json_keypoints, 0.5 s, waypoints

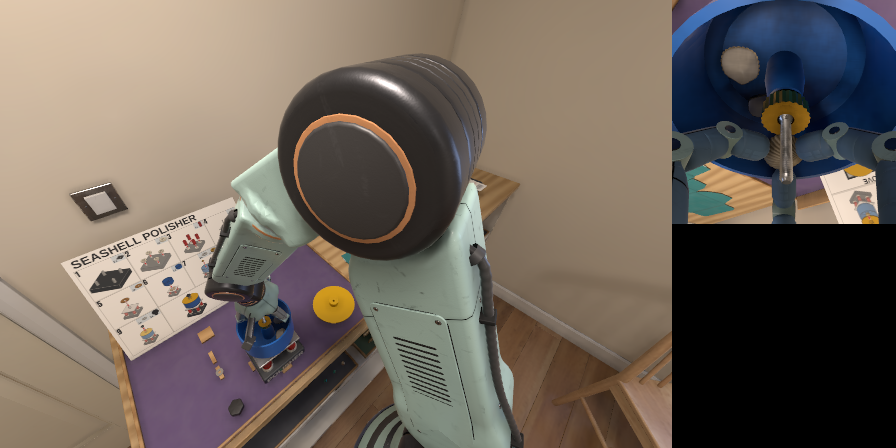R 410 55 1007, 26 -21 -94, 92 36 17, 22, tips 0 -20 133, 16 9 132, -16 9 132. Base. Camera 34 154 1571, 58 -50 -64, -65 -76 0
{"arm": {"points": [378.6, 80.7, 1119.9, 390.4, 47.3, 1003.3, 428.7, 62.6, 1010.4], "thumb": [0.0, -20.2, 132.6], "index": [15.9, 8.8, 132.5], "middle": [-15.9, 9.2, 132.4]}, "base": [0.0, 0.0, 0.000]}

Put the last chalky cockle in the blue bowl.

{"arm": {"points": [378.6, 80.8, 1119.9, 382.7, 44.3, 1001.9, 436.5, 65.7, 1011.8], "thumb": [0.0, -26.8, 132.7], "index": [24.1, 13.6, 132.5], "middle": [-24.3, 13.5, 132.4]}}
